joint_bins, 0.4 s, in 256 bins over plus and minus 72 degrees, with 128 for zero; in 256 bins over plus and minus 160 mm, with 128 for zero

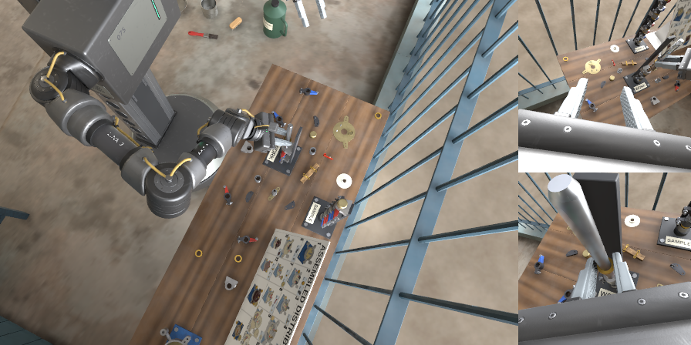R joints 94 21 -113 112 -38 -46 -42, 600 -40 960, 68 35 -64, 46 -89 0, 24. L joints 118 66 -104 129 -47 -8 -62, 539 271 1135, 62 -45 -64, -58 -81 0, 49. Torso joints 745. Base. Camera 685 -430 2016, -11 23 -97, 91 42 0

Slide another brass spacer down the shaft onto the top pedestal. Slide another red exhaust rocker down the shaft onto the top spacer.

119 128 122 122 145 125 113 41 129 128 128 128 127 129 129 114 124 128 128 128
